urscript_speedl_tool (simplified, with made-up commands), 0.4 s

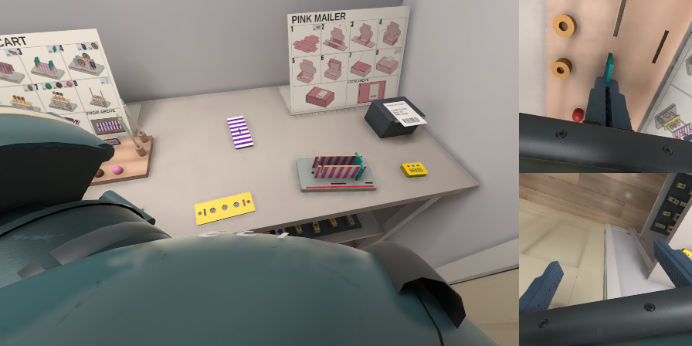R 442 135 14, 0 100 0, -67 0 74, 110. L -692 419 353, -1 100 0, -20 0 98, 3. Base. Head 31 53. Camera 1278, 0 80 61, 100 0 0

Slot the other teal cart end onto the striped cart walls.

right: speedl(in_tool([0.000, 0.000, 0.000, 0.00, 0.00, 0.00]), a=5)
right: rq_move(0)
left: speedl(in_tool([-0.029, -0.007, -0.113, 0.00, 0.00, 0.04]), a=5)
left: rq_move(255)
set_base([0.000, 0.000, 0.000])
set_head([0.00, 0.00])
